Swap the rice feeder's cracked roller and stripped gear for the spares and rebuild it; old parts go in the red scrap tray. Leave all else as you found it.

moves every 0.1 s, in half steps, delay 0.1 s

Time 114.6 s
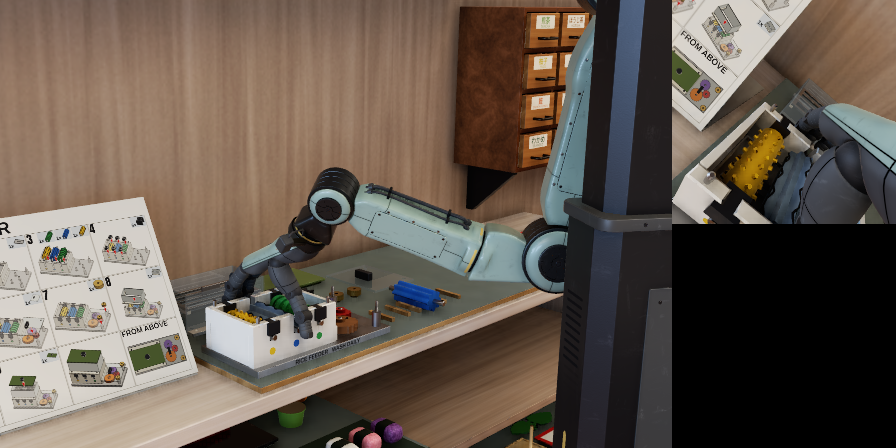C514 R474632601499600501424498565115t520471638i527642638m505642640r484643635e584595576

Ri500494504m500494504r500494504
Ri500491506m500491506r500491506
Ri500490507m500490507r500490507
Ri500490506m500493504r500493504
Rt500505502i500498499m500501498r500497501
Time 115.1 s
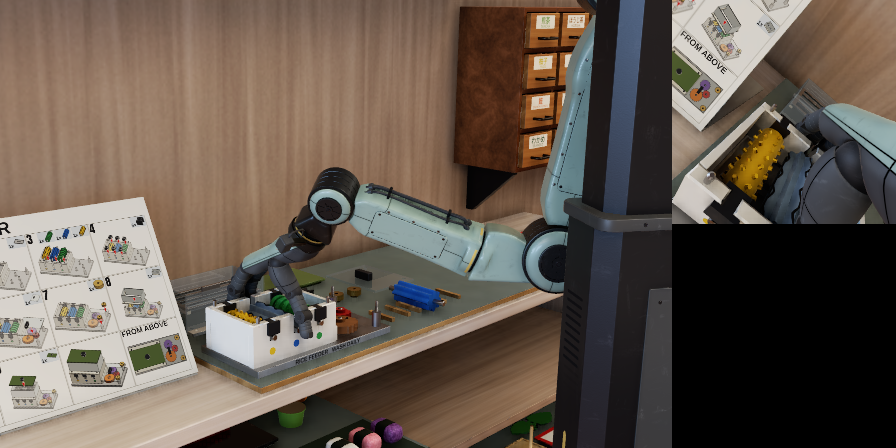C514 R473631601499600501424498565115t520471638i527636644m505631647r484632643e583595576

Rt500506503i500498499
hold
R503500500t500505503i500497502m500498502r500498502
Rt500505502m500497502
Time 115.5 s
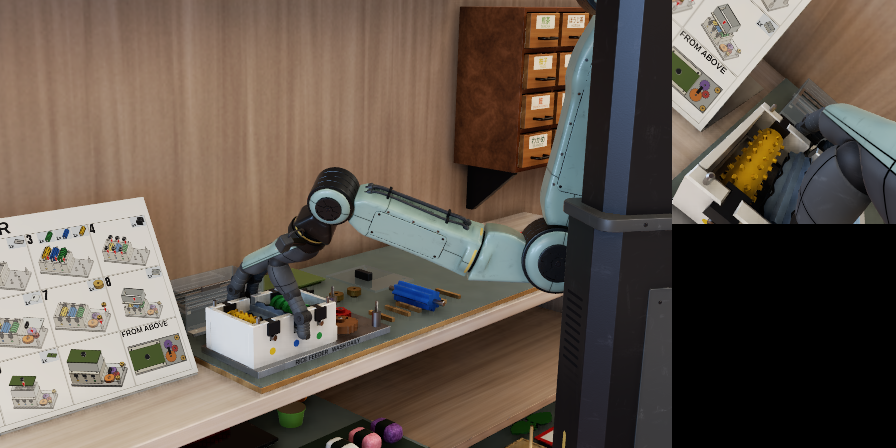C514 R474632601499600501424498565115t520476640i527634644m505634644r484630643e584595576

Rt500505502i500495502
R501498498t500505502i499493503m500497501r500497501
R501490498t500505502i499493503m500496501
R500478500t500505502i499492503m500495501
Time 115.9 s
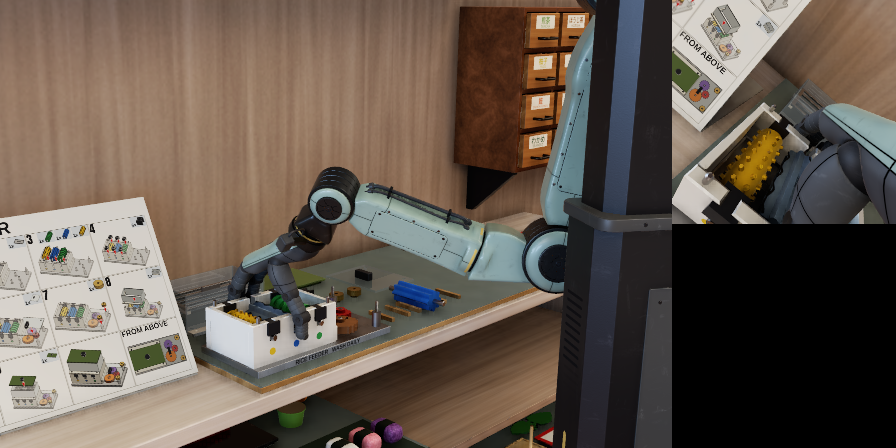C514 R474631601499600501424498565115t520480643i528633645m505632646r484628645e584595576

R501464498t500505502i500492503
R501456498t499506501i500493502m500492502
R501460498t498507502m500490503r500498500
R500470500t498508502m501488503
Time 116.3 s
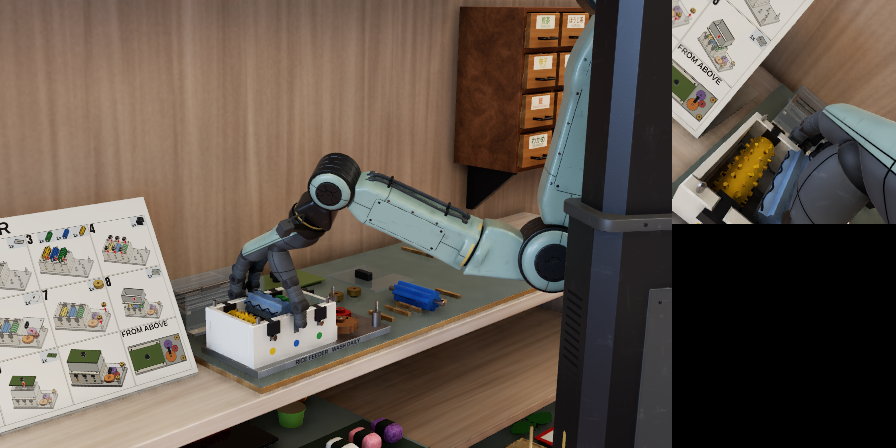C514 R474624601499600501424498565115t521484644i527626647m505633646r484626645e581594576

R500484500t498508502i501497501
Rt498513504i500492504m501483504r500498500
Rt498513504i500491504m501481504r500495500
hold
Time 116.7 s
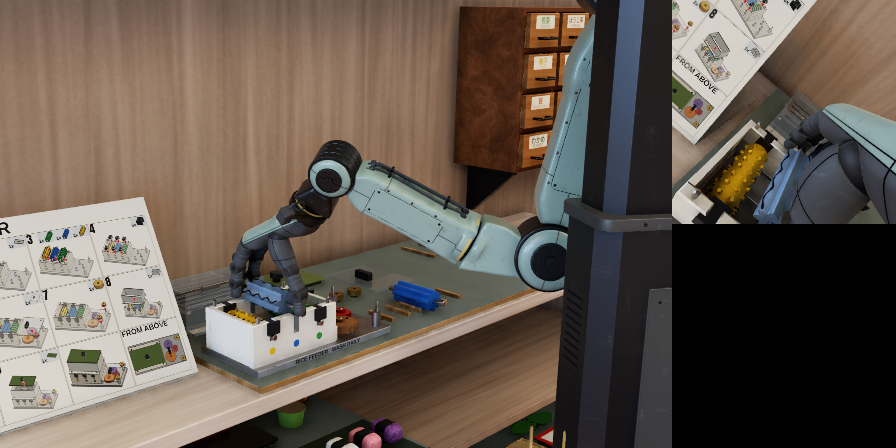C514 R474621601499600501424498565115t520484645i527621650m505633648r484623645e581594576

R500498500t498517504
R500488500t498517504i500496501m501486502
R505474503t498513503i500498501m501486502
R519456515500504500500t498509502i500502500m501487502
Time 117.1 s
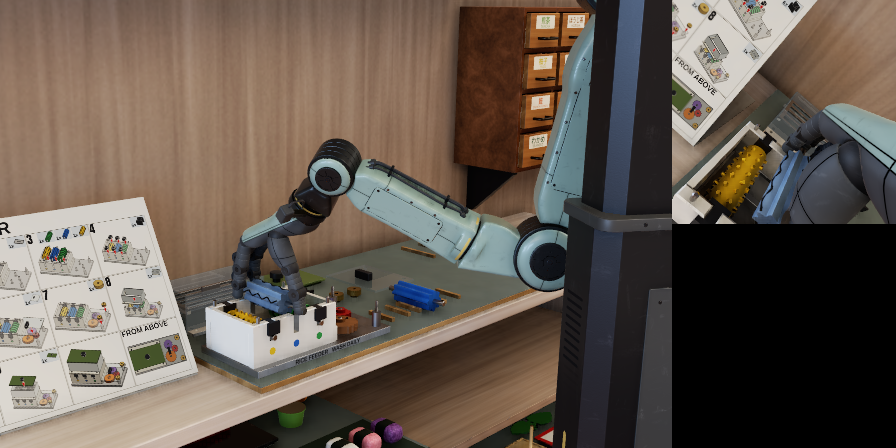C514 R474620601499600501424498565115t520484646i527617651m505633648r484620645e580594576

R533448533500508500500t499507501i500503499
R554464555500512500500t499506501
R571486569500516497500t498505501i500501500
R578498574500516497500
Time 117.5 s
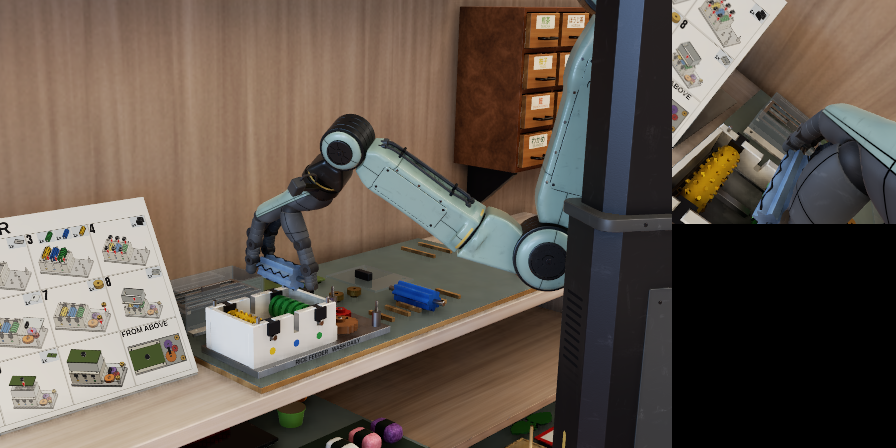C514 R481611608498600501428498569115t520484646i527620651m505634648r484620645e582594577

R576500576500516500500t498505501
R575500574503516500500i500499500
R575500574503516500500t498506501
R576502576501516498500
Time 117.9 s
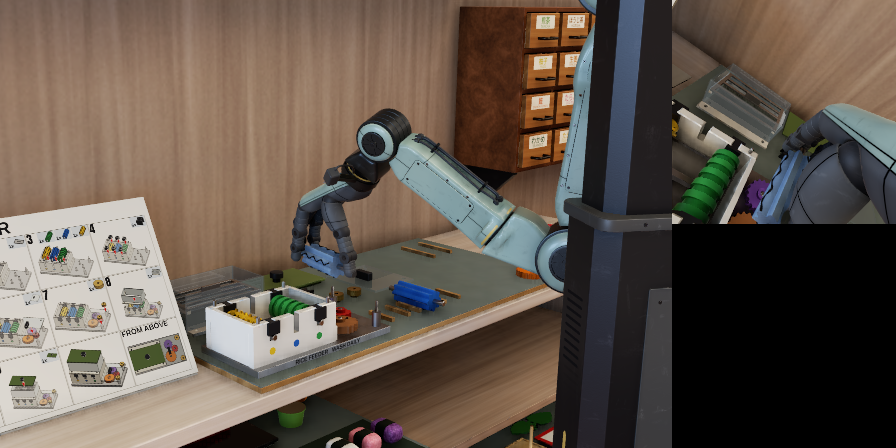C514 R500611626499600501438498578115t520483646i527619651m505633648r484620645e594596576

R576502576501518498500
R575500574501518498500
R575500574501516498500
R575500574503516500500t499505501
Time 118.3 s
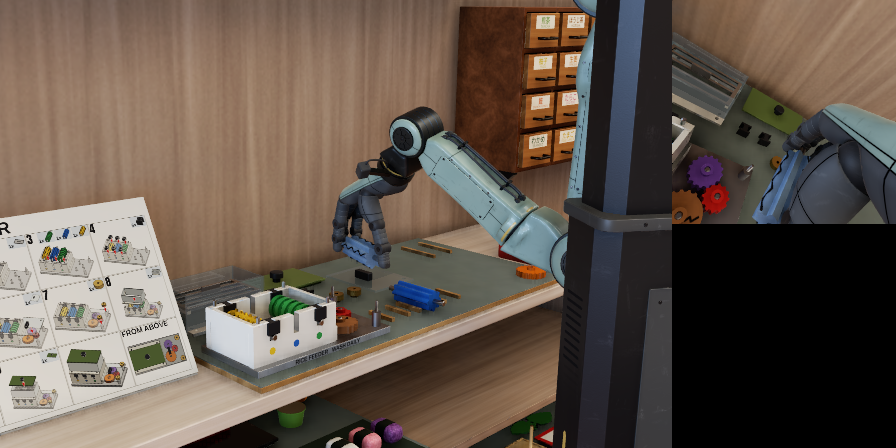C514 R515611641499600501447499585115t520484646i527619651m505633648r484620645e598596575

R576500576503518500500
R576500576501518498500
R576500576501516498500
R576500576502516497500
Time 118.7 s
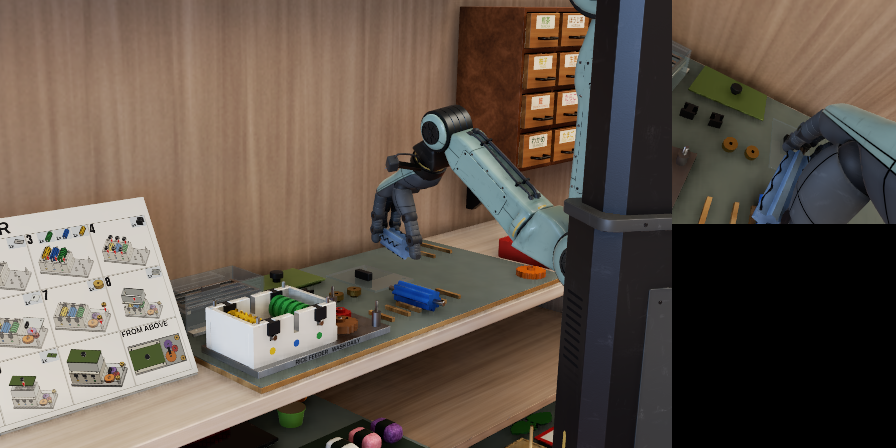C514 R532612658499600501458499591115t521484646i527619651m505633648r484620645e599596575

R575500577504516498500
R574500576503516500500
R575502574501518498500
R576500576501518498500
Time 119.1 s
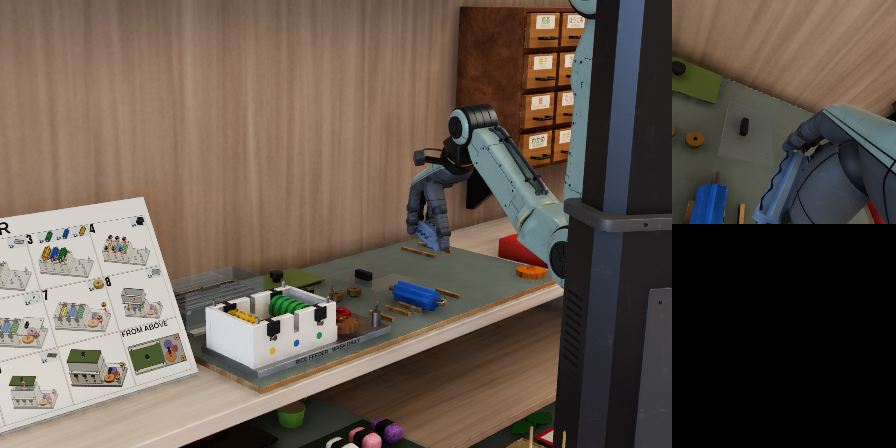C514 R549612674499600501469499595115t521484646i527619651m505633648r484620645e597596578

R576500576501516498500
R574500576501516498500
R575500577502518497500
R576498576504518498500
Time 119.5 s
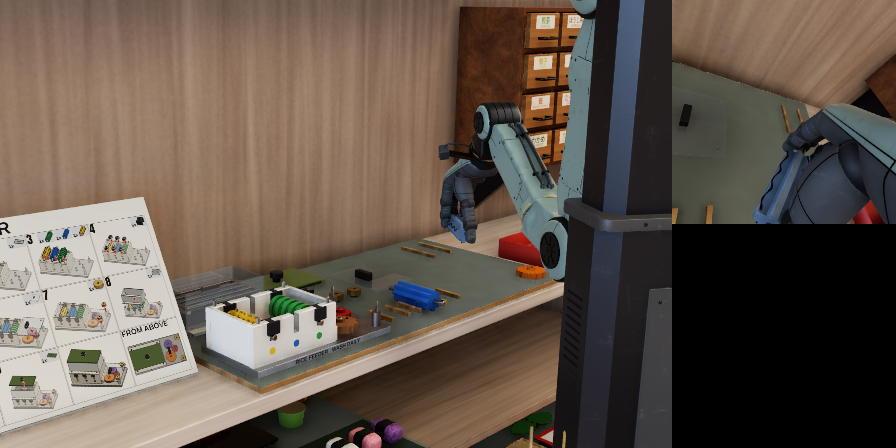C514 R568613693499600501483499599115t521484646i527619651m505633648r484620645e596594590

R576498576503516500500
R574500576501516498500
R574500576501516498500
R575500577501518498500
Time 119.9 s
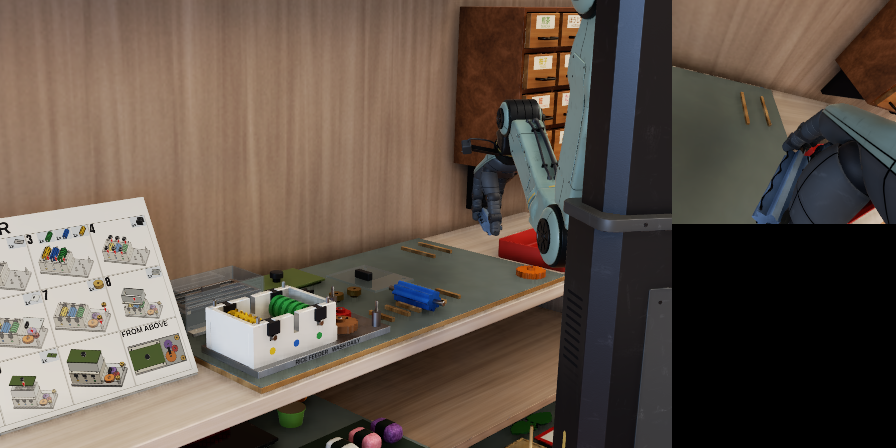C514 R582613707499600501494499600115t521484646i527619651m505633648r484620645e597593600

R576498576501518498500
R576498576503516500500
R575498577504516498500
R575498577502516497500
